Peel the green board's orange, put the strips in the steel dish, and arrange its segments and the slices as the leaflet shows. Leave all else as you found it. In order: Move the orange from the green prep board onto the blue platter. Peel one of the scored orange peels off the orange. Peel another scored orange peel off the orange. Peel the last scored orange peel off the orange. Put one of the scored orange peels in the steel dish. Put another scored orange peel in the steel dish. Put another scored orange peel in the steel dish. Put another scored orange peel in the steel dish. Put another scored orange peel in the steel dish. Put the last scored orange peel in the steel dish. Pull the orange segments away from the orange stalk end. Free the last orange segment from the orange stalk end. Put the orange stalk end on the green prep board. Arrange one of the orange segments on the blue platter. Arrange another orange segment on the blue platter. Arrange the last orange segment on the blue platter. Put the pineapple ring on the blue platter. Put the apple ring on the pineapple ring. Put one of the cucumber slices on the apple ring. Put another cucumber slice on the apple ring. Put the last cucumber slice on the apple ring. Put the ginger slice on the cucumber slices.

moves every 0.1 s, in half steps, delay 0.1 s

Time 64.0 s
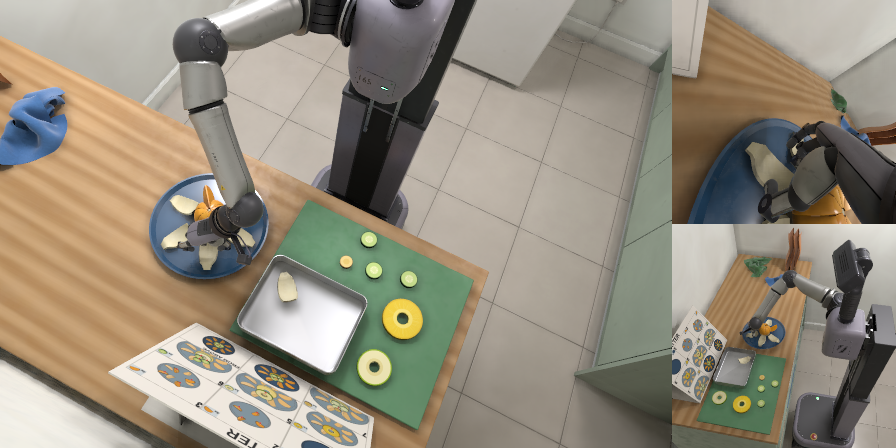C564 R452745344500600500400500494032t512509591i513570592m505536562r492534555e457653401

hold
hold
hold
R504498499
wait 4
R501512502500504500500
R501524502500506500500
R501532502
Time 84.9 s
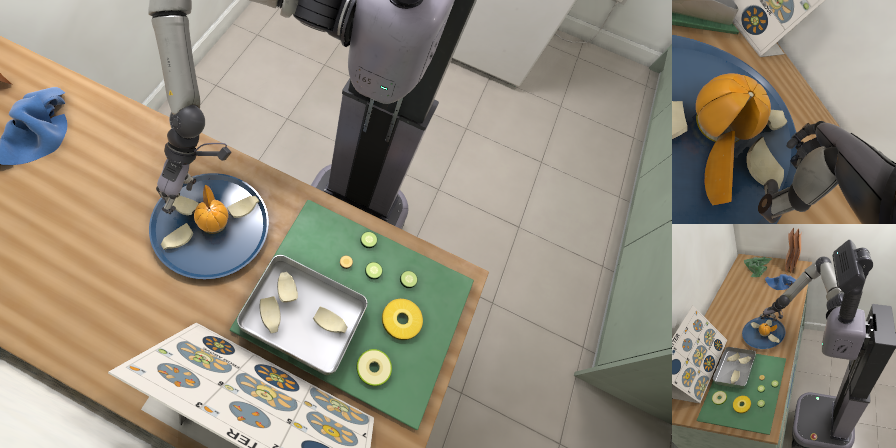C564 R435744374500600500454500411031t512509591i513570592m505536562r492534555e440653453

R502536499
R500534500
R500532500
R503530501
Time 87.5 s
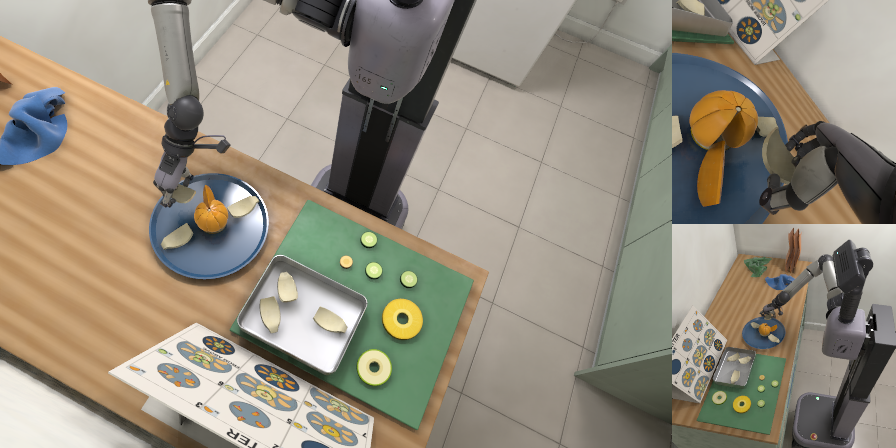C564 R435736374500600500454500411022t513515591i514563591m505536558r492534551e441649456

R573428434
R596452413
R613476397
R623490388
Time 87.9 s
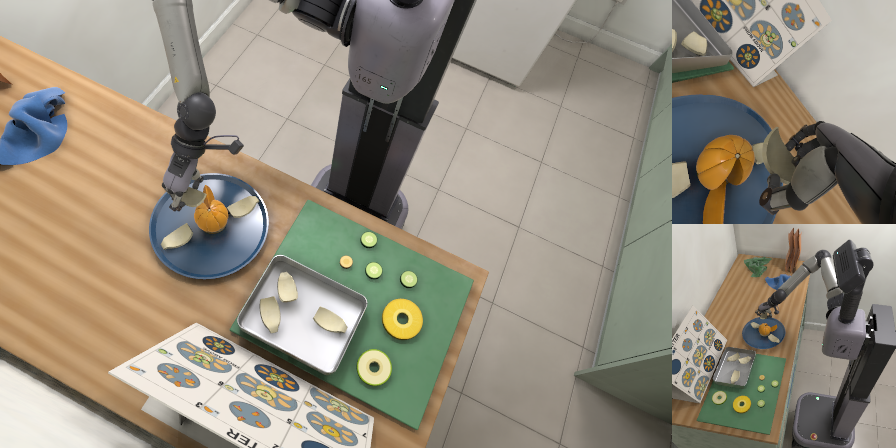C564 R446725364500600500454500411022t513515591i514563591m505536558r492534551e443641449

R629498386500500500500
R630500385
R632500384
R632498384
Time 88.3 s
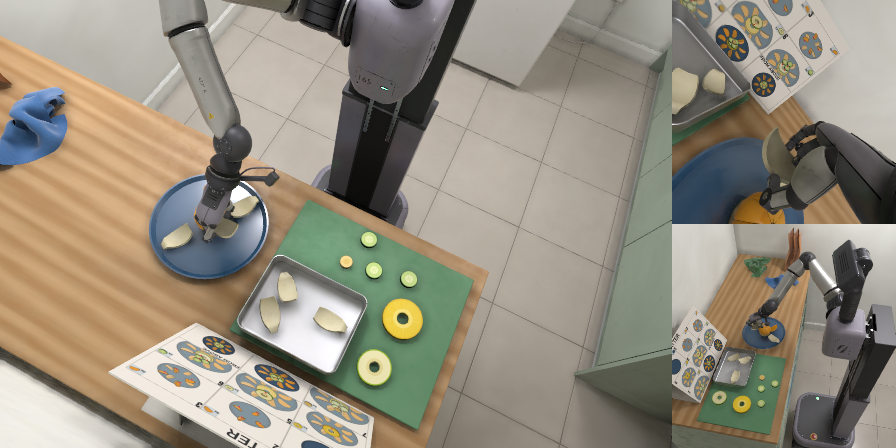C564 R464724347499600501454500411022t513515591i514563591m505536558r492534551e448637426

R630498385
R631498387
R631498387
R631498387
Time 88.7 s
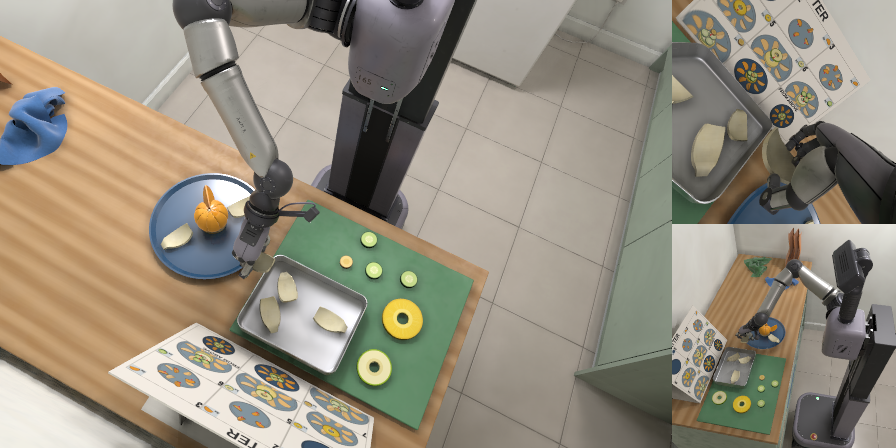C564 R484724329499600501454500411022t513515591i514563591m505536558r492534551e460637405

R629498388e603542405
R627500388e606552414
R621510395e606564425
R611524404
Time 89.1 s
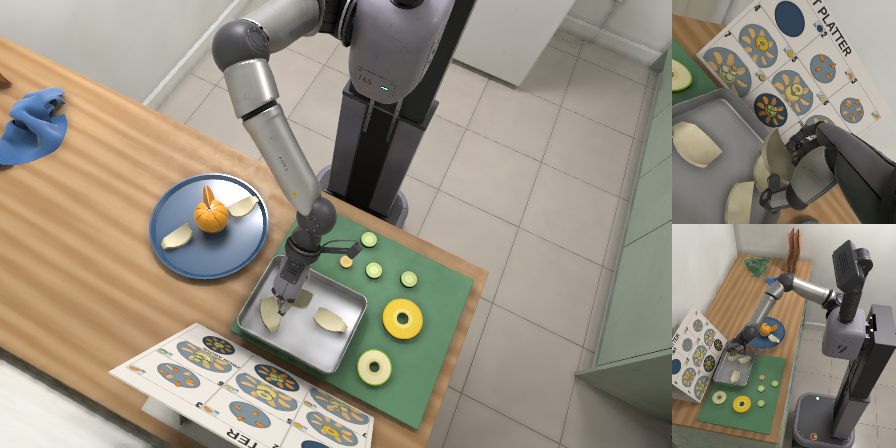C564 R503724312499600501454500411022t513515591i514563591m505536558r492534551e476642390

R587546427
R561562448
R535572472
R515568487
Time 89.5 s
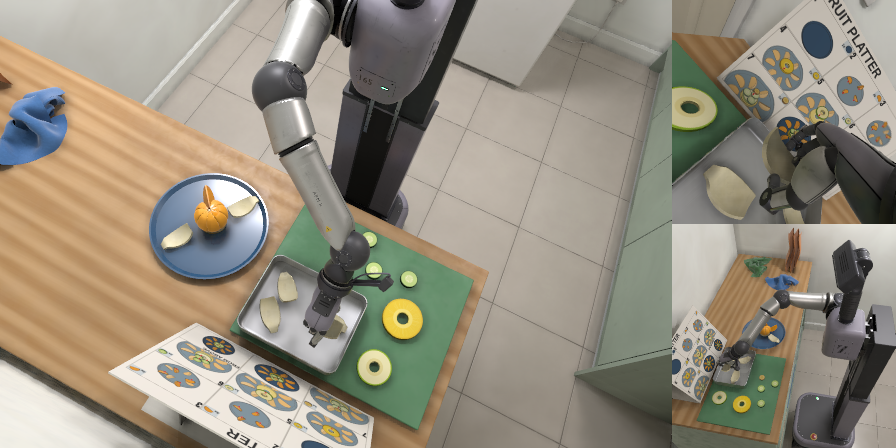C564 R517731300500600501454501411022t513515591i514563591m505536558r492534551e492653381

R505550496
Rt501504499
hold
hold
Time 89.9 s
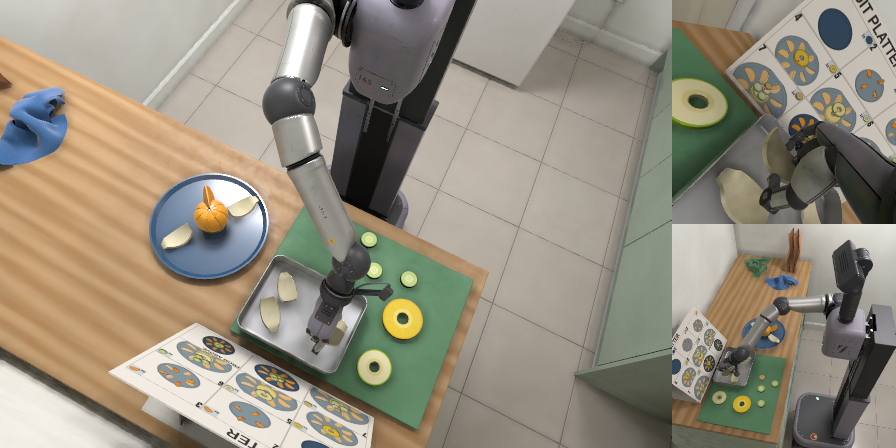C564 R518739299500600500454500411022t513515590i514563591m505536558r492534551e496660379

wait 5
R501498502
hold
hold
R501512502
R501526502
R501538502
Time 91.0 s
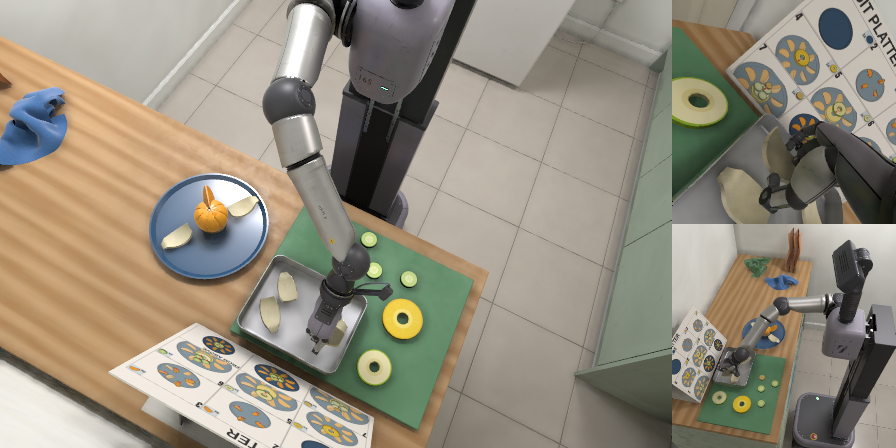C564 R517739299500600500454500411022t514515590i514563591m505536558r492534551e496660379

R501542502
R501542502
R501538502e506536498
R501528502
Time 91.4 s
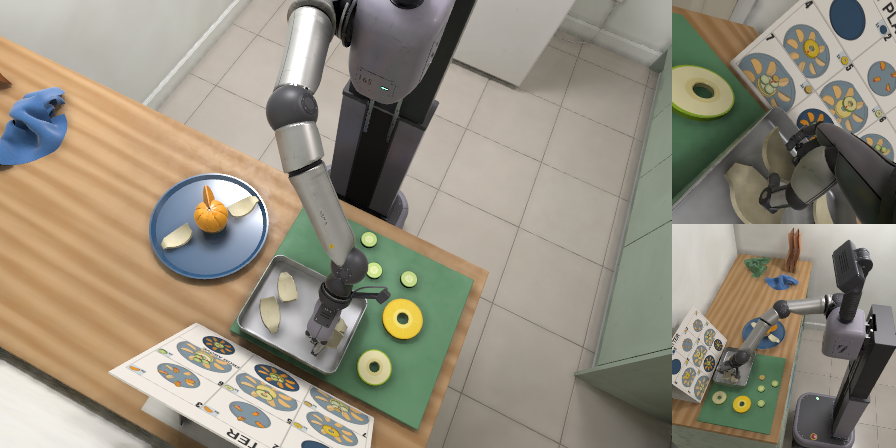C564 R517746299500600500454500411022t514515590i514563591m505536558r492534551e497665379

hold
hold
hold
hold
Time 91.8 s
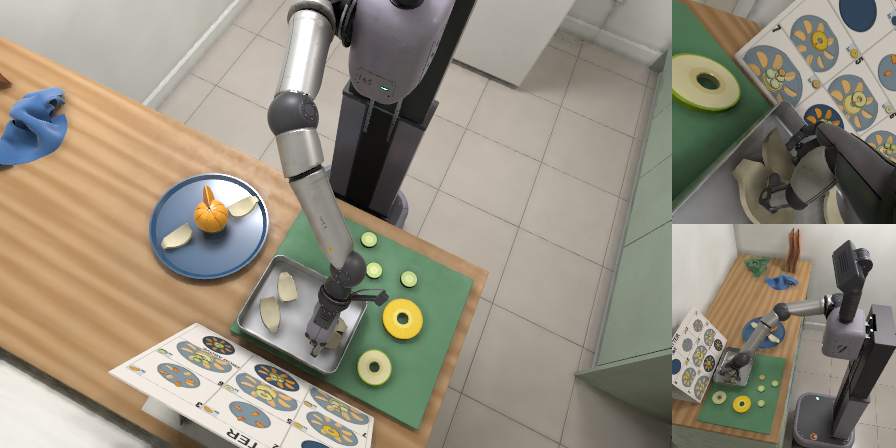C564 R517749299500600500454500411022t514515590i514563591m505536558r492534551e498668379

Rt500502500i500497500
Rt499500500i500499500
Rt500498500i500501500
Rt499497500i500503500
Rt499496500i500504500
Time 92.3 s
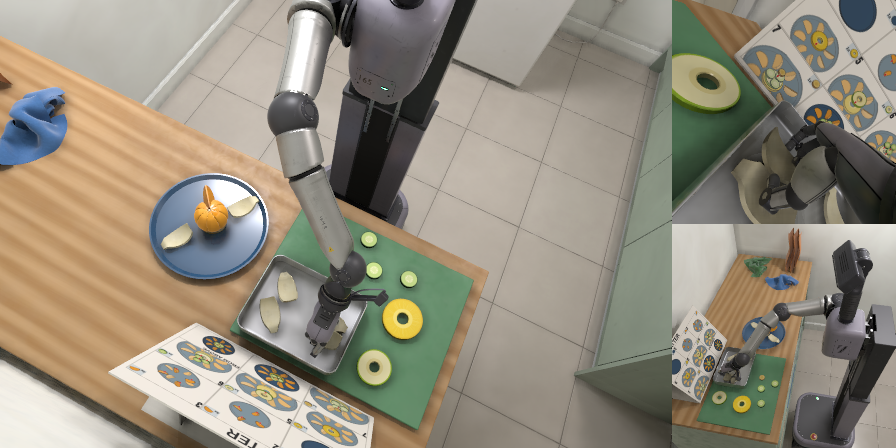C564 R517749299500600500454500411023t513514591i514564592m505536558r492534551e498668379

Rt498496500i499505499m500500501r500500501
Rt499497500i499504500m500500503r500500503
Rt500498500i499502500
Rt501499500m500500503r500500503
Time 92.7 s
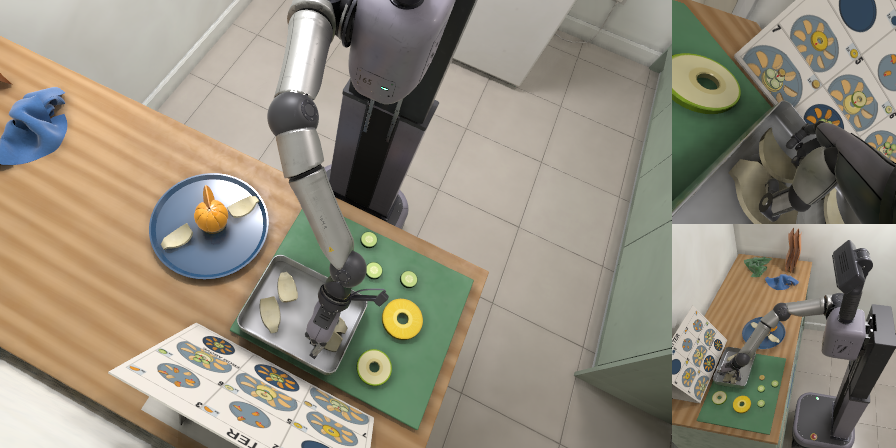C564 R517749299500600500454500411030t512510591i513569591m505536559r492534552e498668379

hold
R503486501
R503464501
R501438502
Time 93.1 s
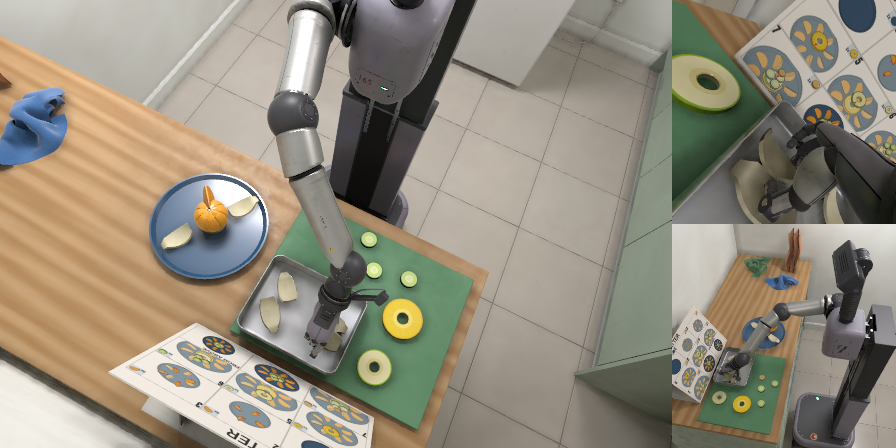C564 R518749299500600500454500411031t513509591i513570591m505536562r492534555e498668379

R499420503
R478420516500492500500
R441434539500478500500e415424530
R405454563500466500500e378426551
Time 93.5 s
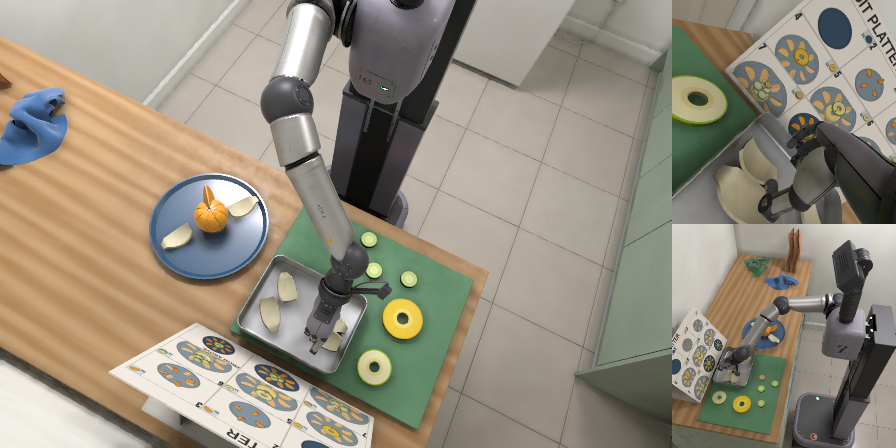C564 R516738300499600500455500410031t513509591i513570591m505536562r492534555e495660379

R377474581500456500500
R364488592500450500500
R359496597502446499500
R360498599502446499500
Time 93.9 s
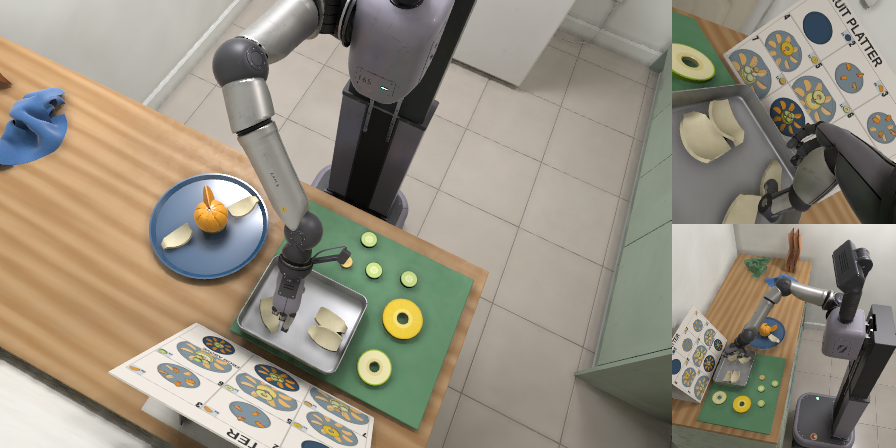C564 R498734311499600499477499403031t513509591i513570591m505536562r492534555e476649388

R360498599502446499500e401468600
R368498592501450497500e428464589
R385498580499456498500e435484585
R400498567498462501500e428520589
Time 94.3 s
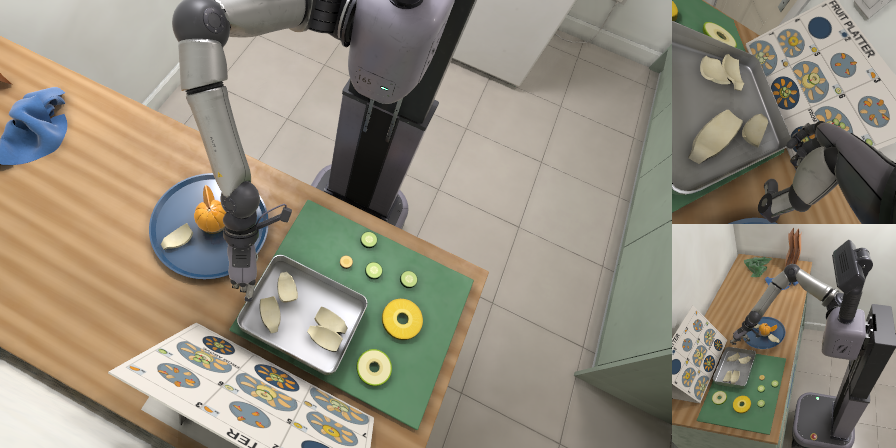C564 R476734326500600501505501400031t513509591i513570591m505536562r492534555e459644403

R406498561498464501500
R396500568501460502500
R379498580500454500500
R366498591500450500500
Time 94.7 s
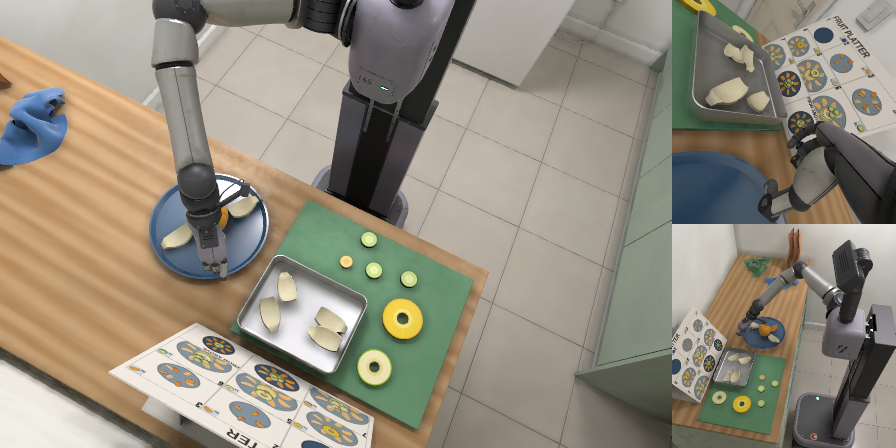C564 R461734335500600500524500403031t513509591i513570591m505536562r492534555e447649418

R365502593500448500500
R378518585498452501500
R403538568498460501500
R435556545498472501500
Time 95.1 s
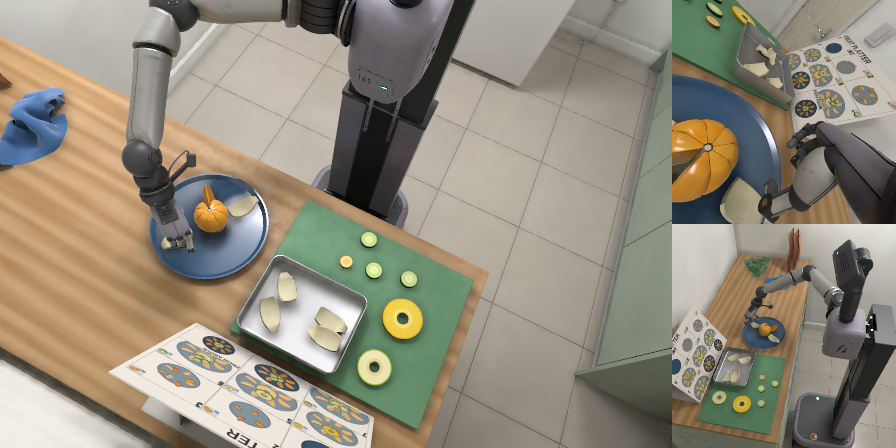C564 R440735349500600500547500412031t513509591i513570591m505536562r492534555e440662434

R464562525
R487546511
hold
hold
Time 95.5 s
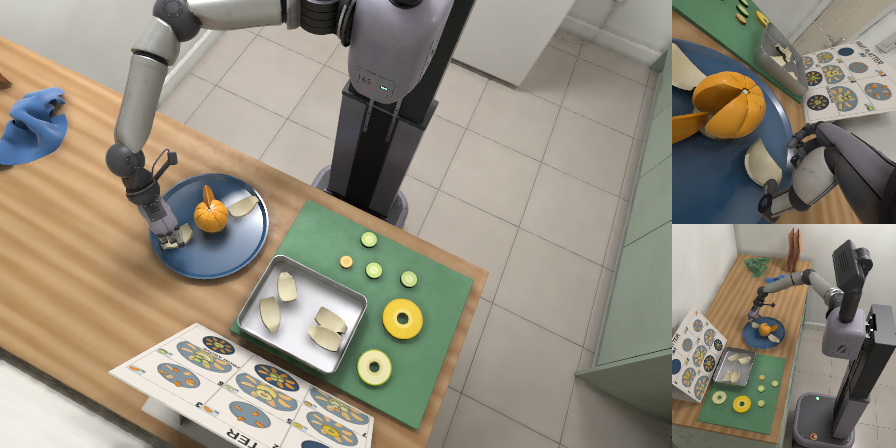C564 R434744353500600500555500417031t513509591i513570591m505536562r492534555e440668434

hold
R502500499
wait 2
R501512497500496500500
R501524497500494500500
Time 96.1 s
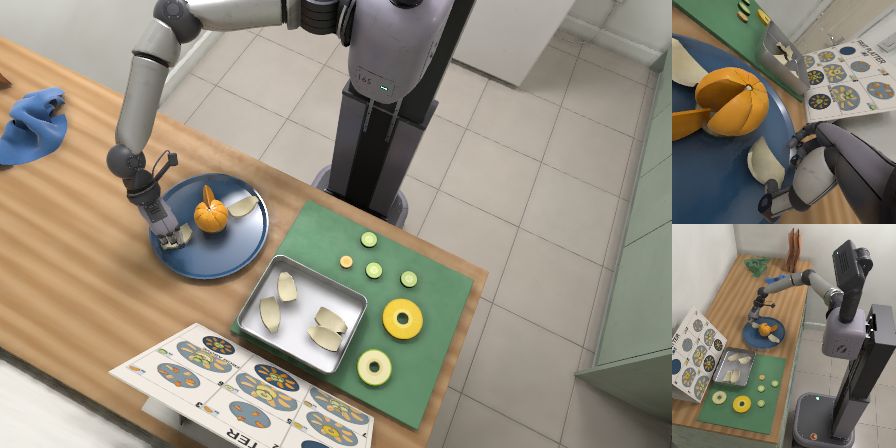C564 R434745353500600500555500417031t513509591i513570591m505536562r492534555e440669434

R501534497
R501534497
R502532499
R503530501
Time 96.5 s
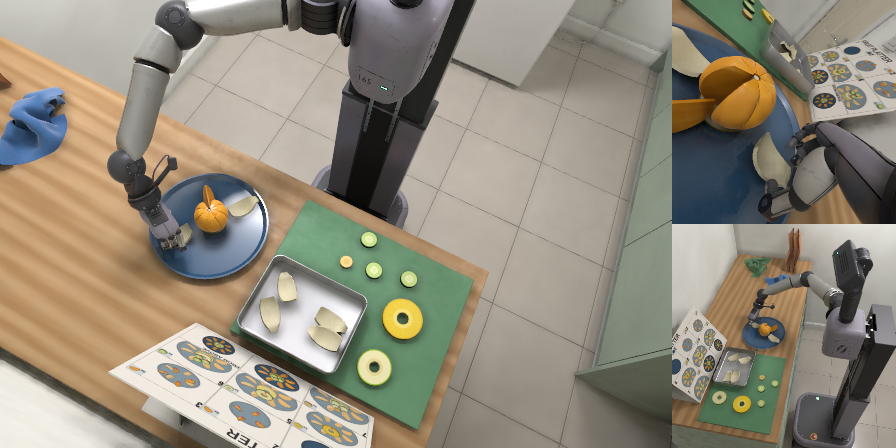C564 R434749352500600500558500418031t513509591i513570591m505536562r492534555e441672432

R503520501
R503512501
hold
hold
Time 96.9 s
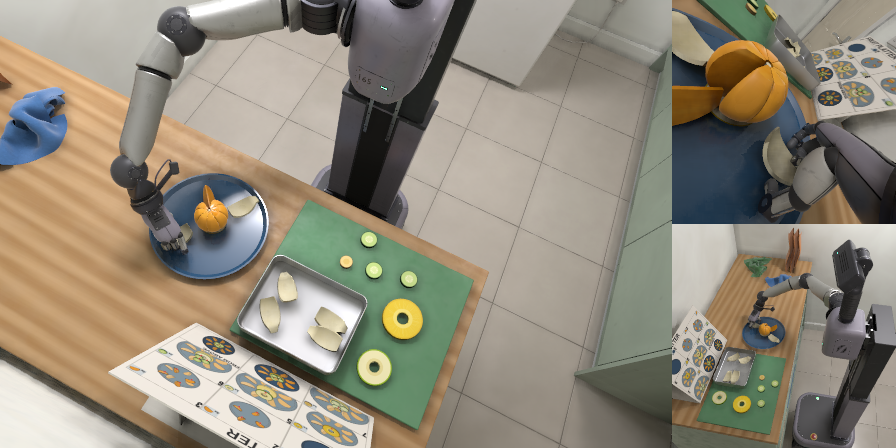C564 R434753352500600500558500418031t513509591i513570591m505536562r492534555e442674430

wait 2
Rt501503500i501496500
Rt501505500i501495500
Ri501495500
Rt500505500i500495500
Rt500504500i500495500
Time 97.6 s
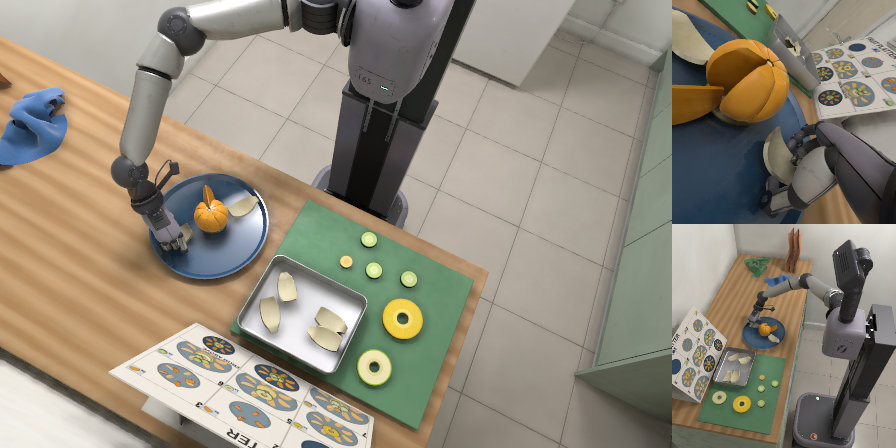C564 R434753352500600500558500418026t513513591i514565591m505536562r492534555e442674430

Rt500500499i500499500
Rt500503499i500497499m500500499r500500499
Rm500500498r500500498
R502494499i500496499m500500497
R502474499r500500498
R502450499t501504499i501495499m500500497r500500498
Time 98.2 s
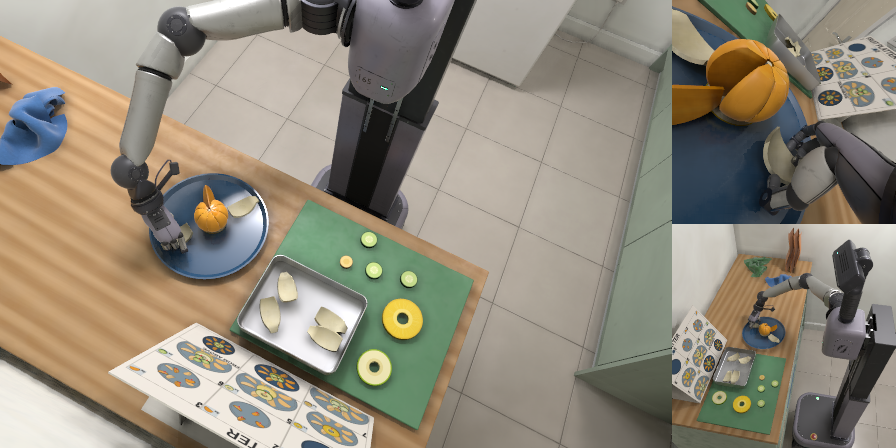C564 R434753352500600500558500418023t513514590i513563591m505536560r492534553e442674430

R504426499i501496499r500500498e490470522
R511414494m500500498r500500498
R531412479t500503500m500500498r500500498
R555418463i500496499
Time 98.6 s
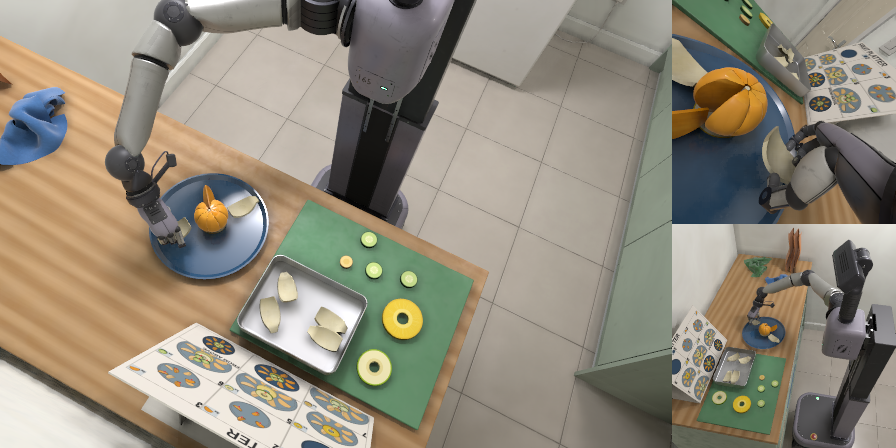C564 R434743352500600500558500418022t514515590i514563591m505536557r492534551e440670433

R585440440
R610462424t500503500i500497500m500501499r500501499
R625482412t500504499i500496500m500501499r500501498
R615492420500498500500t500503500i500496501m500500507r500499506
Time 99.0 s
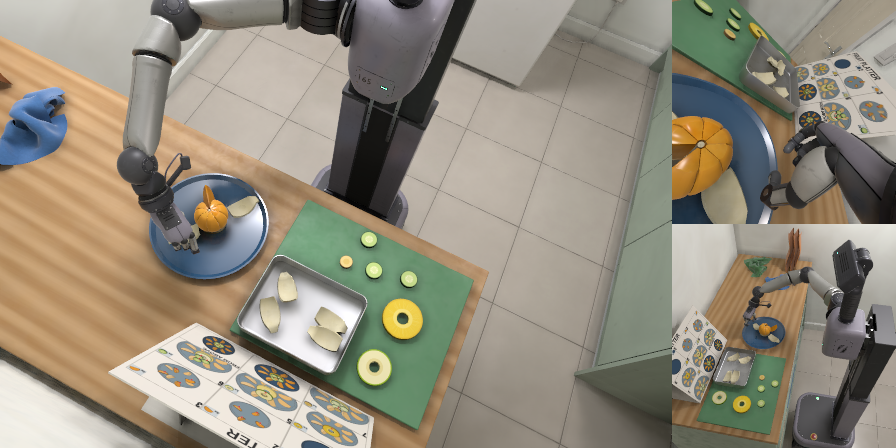C564 R446734343500600500558500418017t514519590i514558590m505537555r492535550e441664430

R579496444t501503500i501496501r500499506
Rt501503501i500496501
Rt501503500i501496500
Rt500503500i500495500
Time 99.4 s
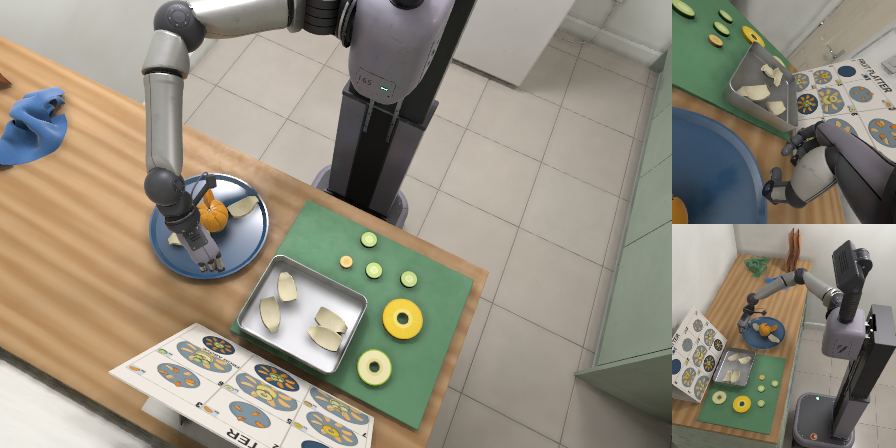C564 R458733334500600500558500419010t514522591i515553592m505536562r492534555e444662421

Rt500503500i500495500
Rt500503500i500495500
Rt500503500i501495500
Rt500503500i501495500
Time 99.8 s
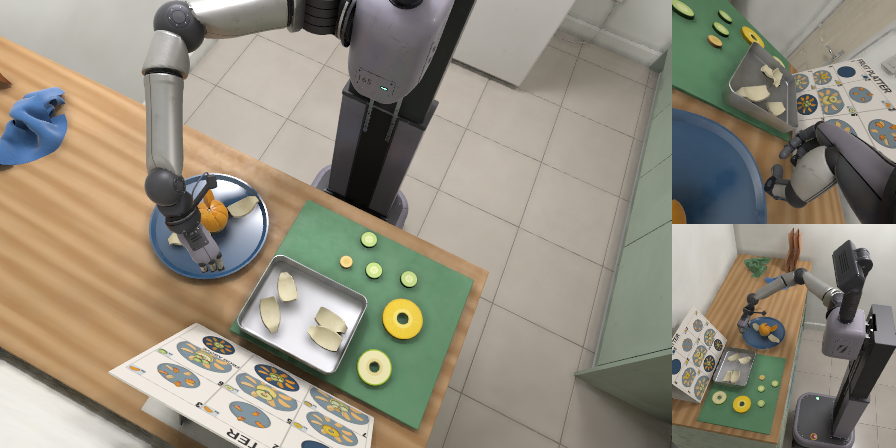C564 R458733334500600500558500419004t515526591i515548592m505536562r492534555e444662420

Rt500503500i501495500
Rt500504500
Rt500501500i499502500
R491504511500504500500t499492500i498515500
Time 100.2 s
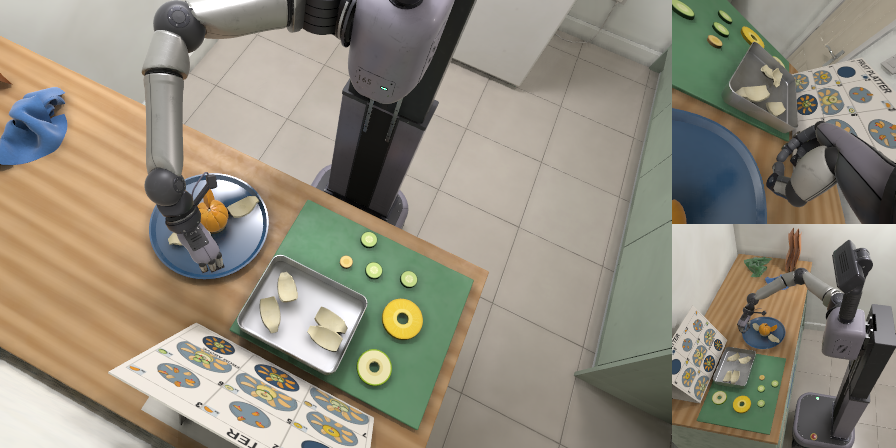C564 R458733334500600500558500419000t515530591i516543592m505536562r492534555e444662420

R475514527500508500500t499483501i497522500
R451526550500514500500t498482501i497522499
R432536569500520500500i498514499
R419544580500522500500t498493499
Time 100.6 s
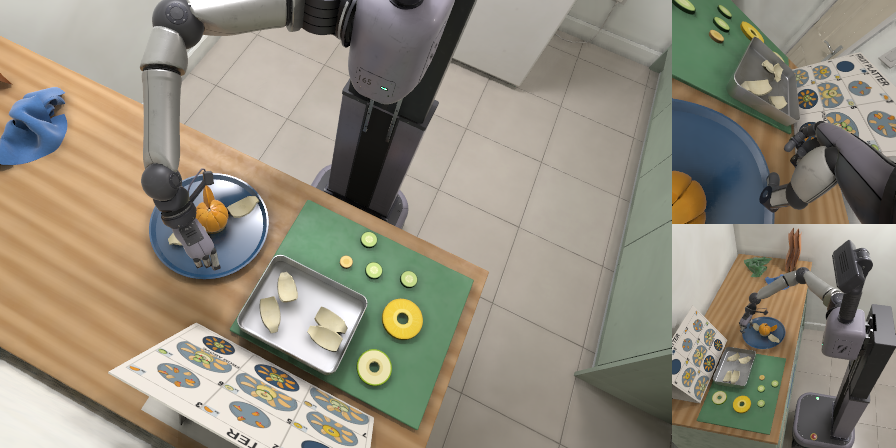C564 R454736338500600500555500416025t513514592i513565592m505537562r492534555e443662423

R418546582500524500500t500497499
R429540572501520502500i500501500
R446530558501516502500
R465520539501510502500
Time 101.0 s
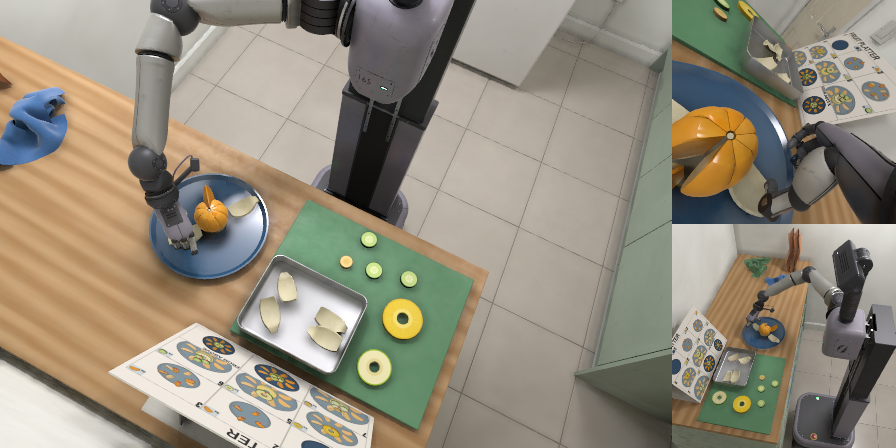C564 R441742350500600500544500410031t513509591i513569591m505537562r492534555e440664434

hold
hold
R499500503500502500500
hold
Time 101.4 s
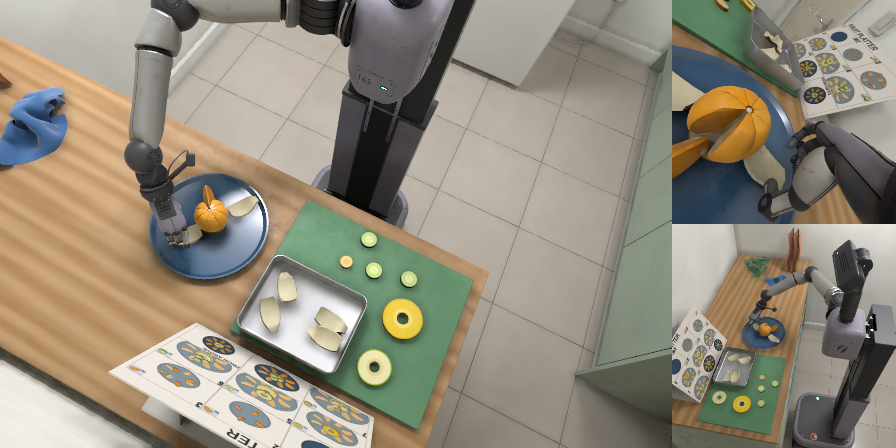C564 R438744354500600500541500409031t513509591i513569591m505537562r492534555e439665438

hold
R503512501500498500500
R503524501500496500500
R503534501
R502534499500496500500
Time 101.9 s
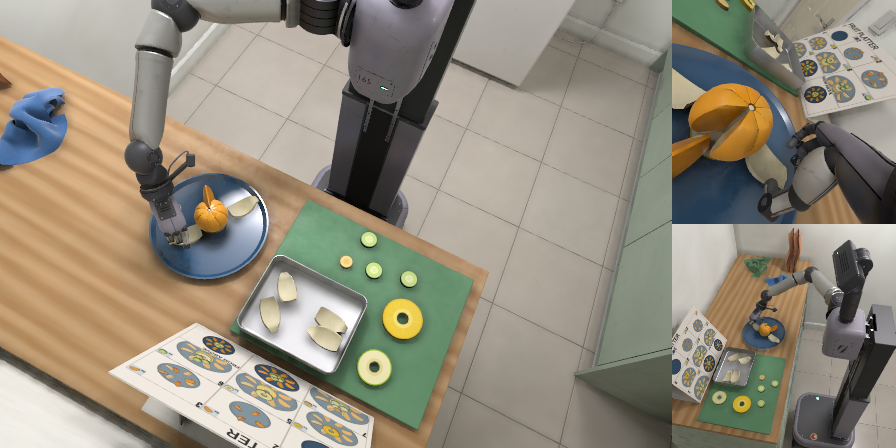C564 R438746354500600500542500409031t513509591i513569591m505537562r492534555e439666437

R503532501
R502528499
R503520501
R502512499
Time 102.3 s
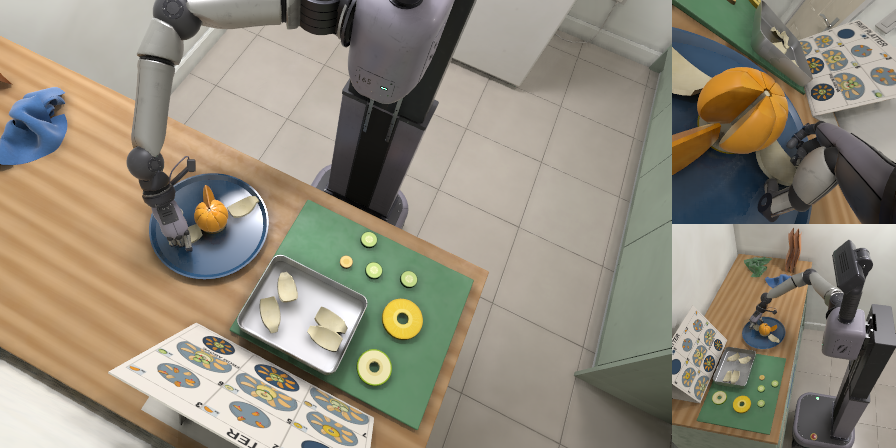C564 R438751354500600500543500410031t513509591i513569591m505537562r492534555e440669436

hold
hold
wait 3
Rt500505500i500495500
hold
